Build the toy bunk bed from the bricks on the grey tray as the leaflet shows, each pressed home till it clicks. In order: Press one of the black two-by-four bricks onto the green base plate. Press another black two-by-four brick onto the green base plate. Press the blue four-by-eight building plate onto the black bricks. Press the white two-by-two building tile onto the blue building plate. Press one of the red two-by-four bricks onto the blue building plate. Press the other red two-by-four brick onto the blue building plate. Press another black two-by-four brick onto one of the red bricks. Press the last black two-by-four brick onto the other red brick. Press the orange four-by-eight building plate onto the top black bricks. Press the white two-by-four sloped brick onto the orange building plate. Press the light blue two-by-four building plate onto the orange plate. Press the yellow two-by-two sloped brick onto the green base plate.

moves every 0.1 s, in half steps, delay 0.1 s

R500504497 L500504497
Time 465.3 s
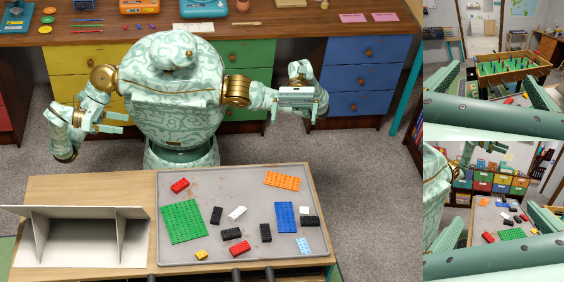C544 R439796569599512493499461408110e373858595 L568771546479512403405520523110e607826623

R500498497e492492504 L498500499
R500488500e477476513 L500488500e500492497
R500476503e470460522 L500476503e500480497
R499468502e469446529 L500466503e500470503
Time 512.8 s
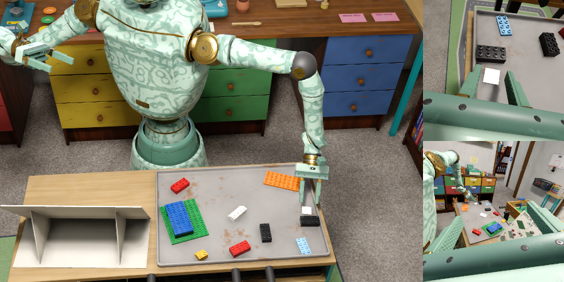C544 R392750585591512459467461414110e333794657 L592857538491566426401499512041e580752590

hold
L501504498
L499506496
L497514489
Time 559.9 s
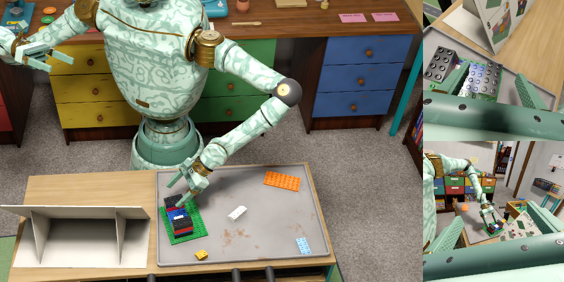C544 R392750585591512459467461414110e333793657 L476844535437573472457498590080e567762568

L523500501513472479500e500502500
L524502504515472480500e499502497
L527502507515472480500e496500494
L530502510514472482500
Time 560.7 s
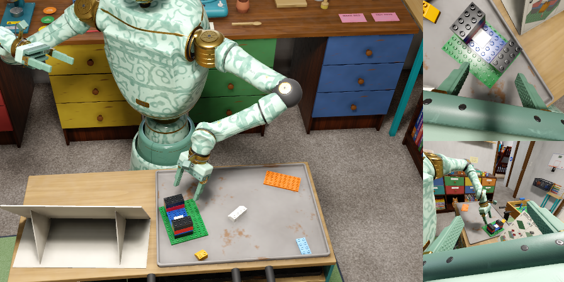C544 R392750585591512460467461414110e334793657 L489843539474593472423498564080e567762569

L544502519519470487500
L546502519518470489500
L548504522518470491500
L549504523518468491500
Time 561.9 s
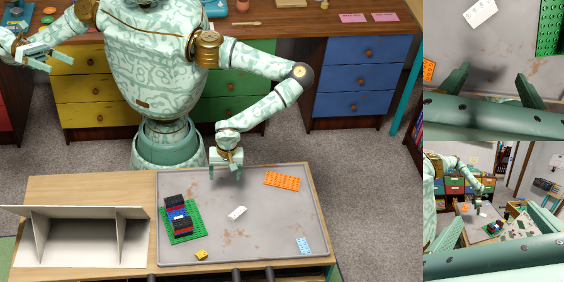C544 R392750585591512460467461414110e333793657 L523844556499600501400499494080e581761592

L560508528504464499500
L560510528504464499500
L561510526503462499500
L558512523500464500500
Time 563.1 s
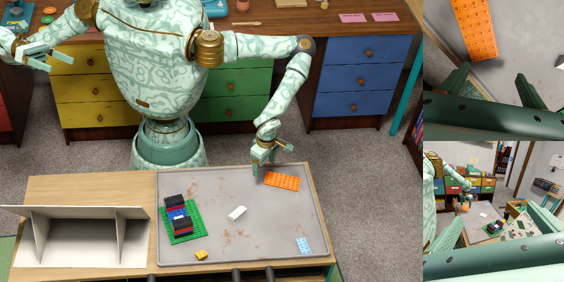C544 R392750585591512460467461414110e334793657 L556851571504600497437500422080e585760626

L527520507493466489500e496514526
L523520507493466489500e496512518
L516520503496470488500e499512504
L510518501497474491500
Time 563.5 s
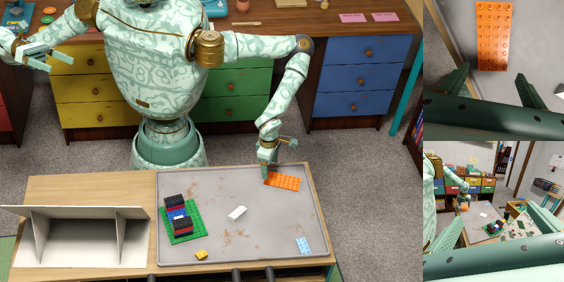C544 R392750585591512460467461414110e334793657 L562855573513599494460500408080e585763629

L506516500498482493500
L503514499499490496500
L501508496501496498500
hold
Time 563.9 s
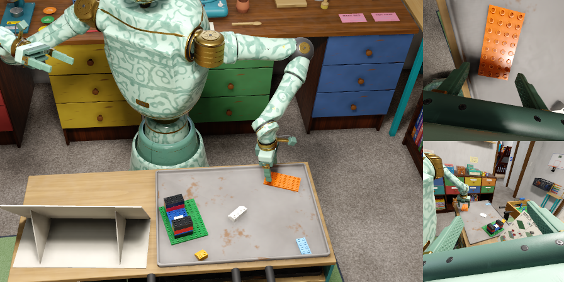C544 R392750585591512459467461414110e334793657 L562857573518598495471500404080e585765627

L503504499500500500500
L503504499
hold
hold
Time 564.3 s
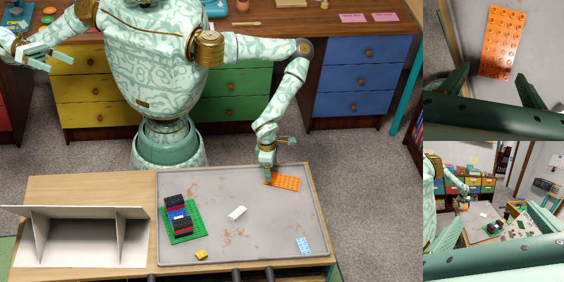C544 R392750585591512459467461414110e334793657 L563858573518598495471500404080e585765627

L509512492
L514522488500498500500
L512528489e499514497
L506530494e499514497
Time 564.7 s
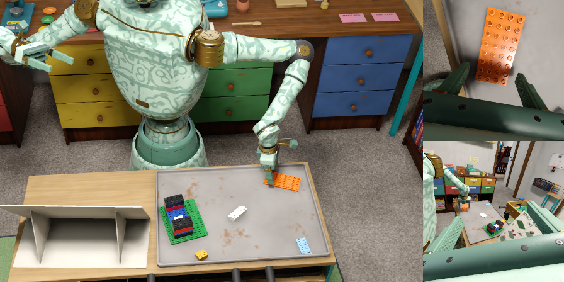C544 R392750585591512460467461414110e334793657 L565861572519598495472500404080e585767625

L503524497e499508497
L501518496e499506502
hold
hold
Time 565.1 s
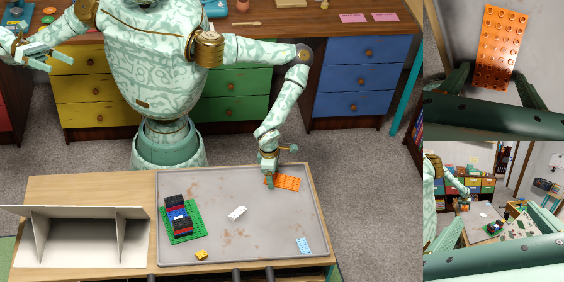C544 R392750585591512459467461414110e334793657 L565865571519598495472500404080e585768623

L500504500
hold
L501502498500500500460
L501502496500500500460
L503504497500500500460
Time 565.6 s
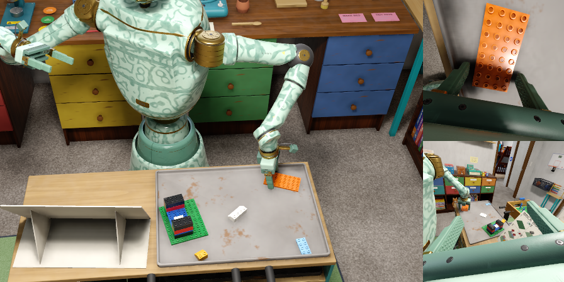C544 R392750585591512460467461414110e334793657 L565865572519598495472500404063e585768623

L501504498500500500490
L501500498500500500490
L499482497500504500490
L496458494500510500500e499478521
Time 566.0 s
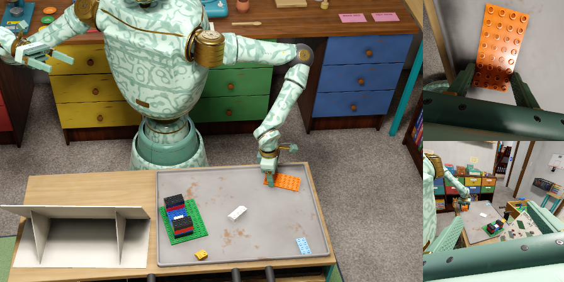C544 R392750585591512460467461414110e334793657 L565863572519598494471500404063e585767624

L472440482500520500500e502474513
L447434470502530501500e503478490
L426442461503532499500e504482455
L416456456500530500500e500492430
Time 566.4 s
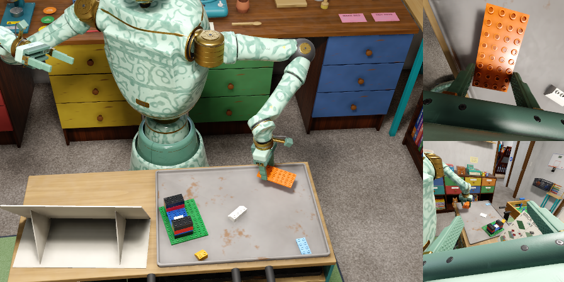C544 R392750585591512459467461414110e334793657 L554849567518598491453500412063e585763621

L407466450500526500500e499498413
L403474449502524501500e491500394
L401480449502524501500e480498380
L403486449499522502500
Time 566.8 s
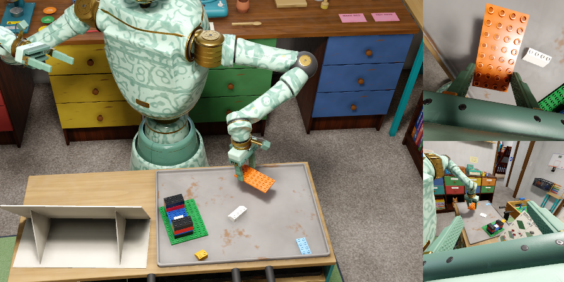C544 R392750585591512459467461414110e333793657 L533843557516598488437501422063e583762598

L401488449499522502500
L400492451499522502500
L399494450499522502500
L399496450501522503500
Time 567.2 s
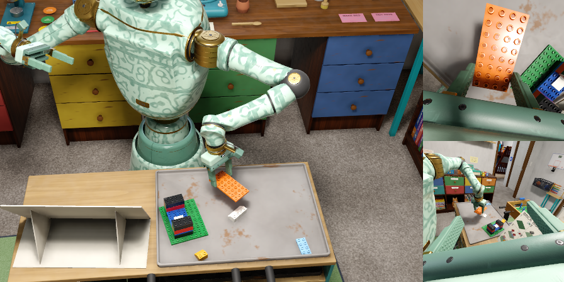C544 R392750585591512459467461414110e334793657 L511840547513598485425500434063e570761572

L400498451502524501500e414482402
L402502451499526502500
L402506451499528502500
L406510452499530502500
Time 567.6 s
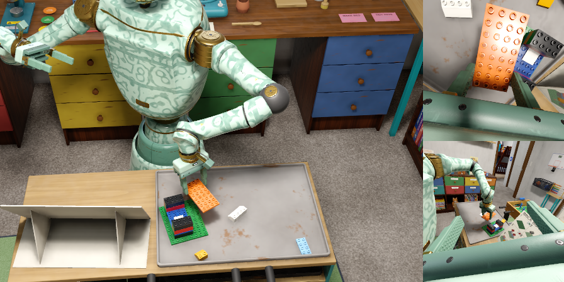C544 R392750585591512459467461414110e333793657 L489840537511598484414501449063e550758553

L430512462499530502500
L454514474499528502500
L479518487499518502500
L494520492500510500500
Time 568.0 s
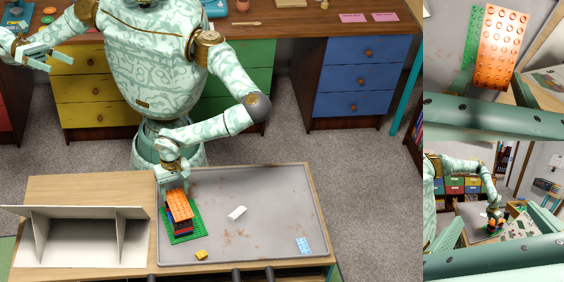C544 R392750585591512459467461414110e333793657 L478843532507598482406500467063e541760548

L501514496500506500500
hold
hold
L504504495500498500500
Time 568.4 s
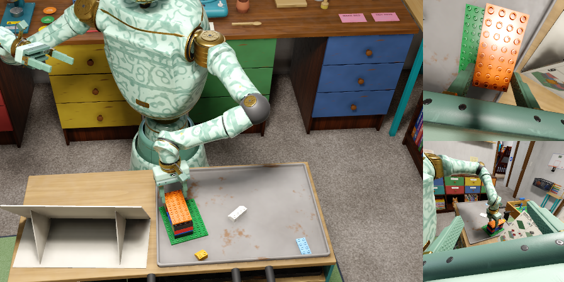C544 R392750585591512459467461414110e333793657 L478844532506598482405500469063e541760548

L506506496499498502500
L506510496499498502500
L504512495
L503514497
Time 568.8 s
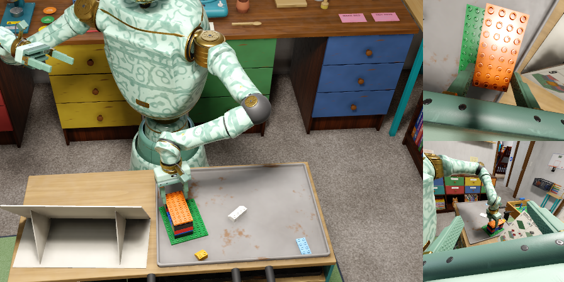C544 R392750585591512459467461414110e334793657 L478845531506598481405499468063e541761548

L501512496
L501508496
hold
hold
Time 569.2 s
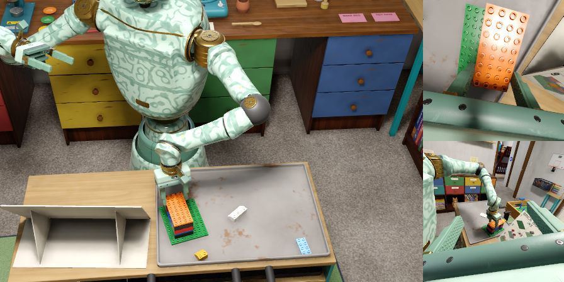C544 R392750585591512459467461414110e334793657 L478846531506598481405499468063e541762548

L503514497
L503522497
L503528497502498501500
L503534497
L503530497
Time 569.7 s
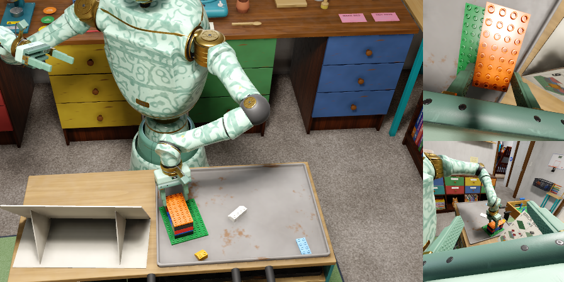C544 R392750585591512459467461414110e334793657 L478848531506598481405499467063e541762548

L503526497
L503510497
L503498499
L503496499
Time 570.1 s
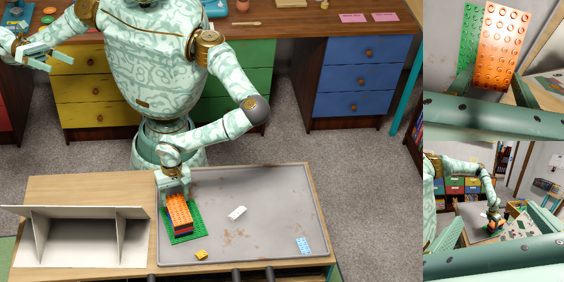C544 R392751585591512459467461414110e333793657 L478848531506598481405499468063e541762548

hold
L501498498
hold
hold
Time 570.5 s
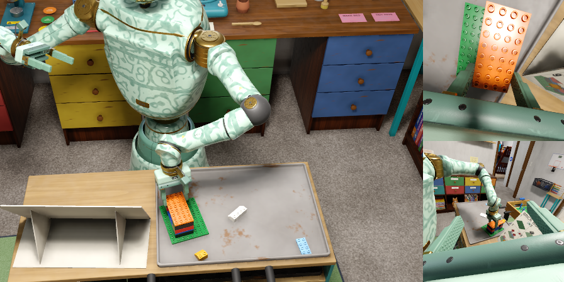C544 R392750585591512459467461414110e333793657 L479847532506598482406499467063e541762548

hold
L501502496500500500512
L501500496
hold
hold
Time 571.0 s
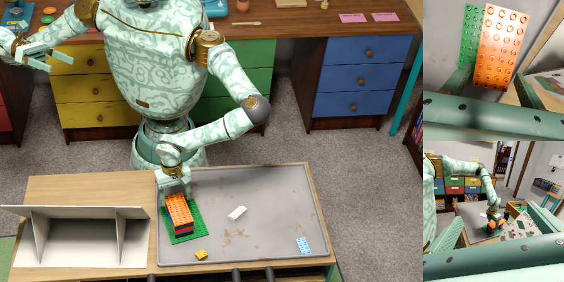C544 R392750585591512459467461414110e334793657 L479847531506598482406499467075e541762548

L502496494
L504480487
L512474470
L522480446
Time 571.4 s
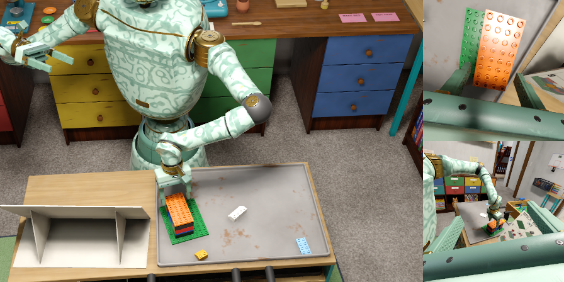C544 R392750585591512459467461414110e334793657 L480843529506598482406499467075e543760549

L525488430
L527496431
L524500440
L517504455500500500500
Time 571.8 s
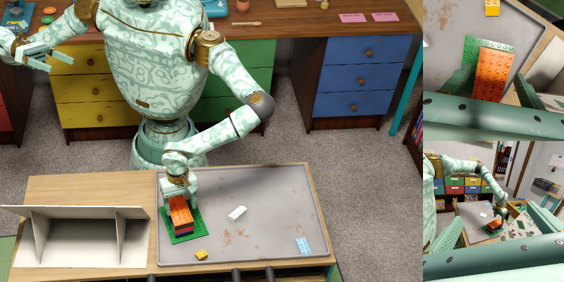C544 R392750585591512459467461414110e334793657 L485841515506598482406499467075e544760550

L510506470
hold
L502504494500500500500
hold
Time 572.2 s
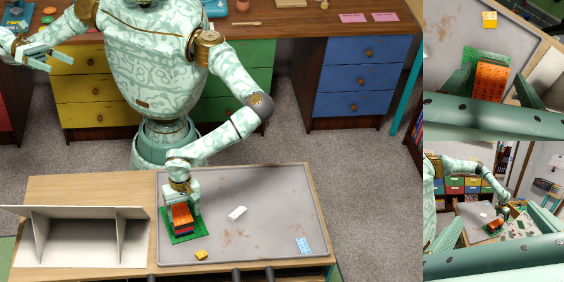C544 R392750585591512459467461414110e334793657 L486841511506598482406499467075e544760549

hold
L501504498500500500460
L501506498500500500460
L501506498500502500460
L501508498502502501465
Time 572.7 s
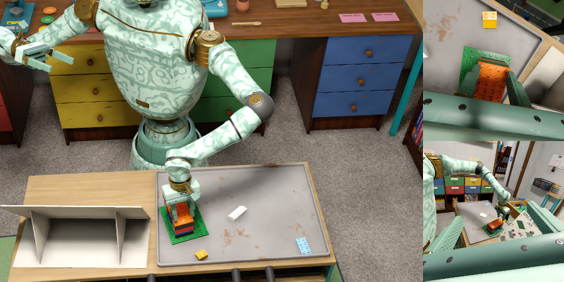C544 R392750585591512459467461414110e334793657 L486842511506598482405499467021e544760549

L501512498
L501516496e491496495
L501522496
L501528496
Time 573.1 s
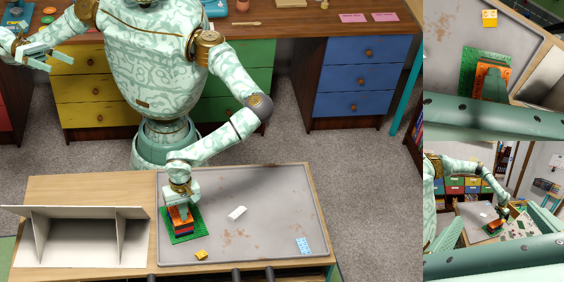C544 R392750585591512459467461414110e333793657 L486844511505598483405500468000e543761549

L501530496
L501534496
hold
L503526499
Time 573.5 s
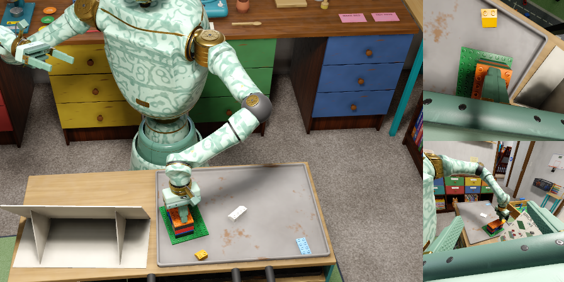C544 R392750586591512459467461414110e334793657 L486846511505598482405499468000e542762549

L503512499
L501496498
L500488500
L499484504500500500500
